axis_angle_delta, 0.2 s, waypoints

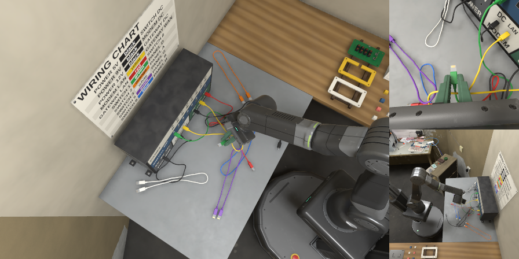R 560 169 869, 12 47 -87, 97 -24 0, 12. Base. Camera 436 434 1878, 23 -20 -95, -68 -73 -1

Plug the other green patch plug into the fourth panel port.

position: 0.4 -0.4 3.9; rotation: 0.00 0.00 -1.00 15.5; gripper: 0.0
base: 0.0 0.0 0.0
